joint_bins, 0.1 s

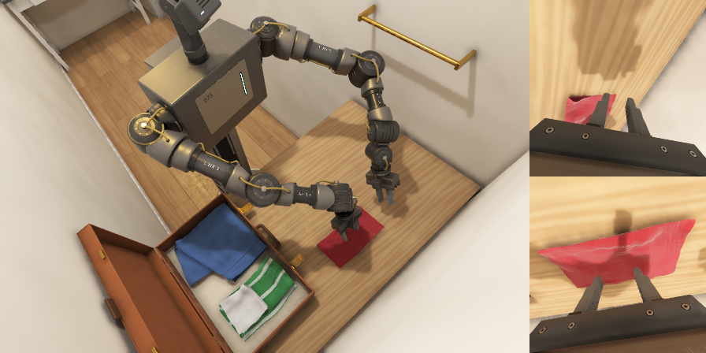R joints 68 -12 -84 34 -62 -35 131, 651 13 836, 33 -5 -94, 12 99 -1, 55. L joints 71 31 -94 76 -38 -20 31, 684 194 865, 49 -25 -84, 87 2 50, 29. Torso joints 809. Base. Camera 749 -359 1927, -41 28 -87, 74 66 -14

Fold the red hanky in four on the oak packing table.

127 127 129 124 130 128 128 127 128 127 128 126 128 129 127 67 128 128 128 128
